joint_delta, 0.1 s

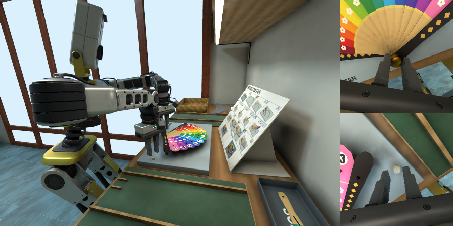R joints 110 61 -112 127 -85 80 -67, 349 -227 880, 1 0 -100, -76 -65 -1, 24. L joints 97 11 -94 94 97 -87 -155, 401 -22 896, 0 0 -100, -84 -54 0, 20. Torso joints 332. Base. Camera 389 -778 1186, 6 96 -27, 100 -7 -4

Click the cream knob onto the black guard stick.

L497500504500497496441480 B500500500
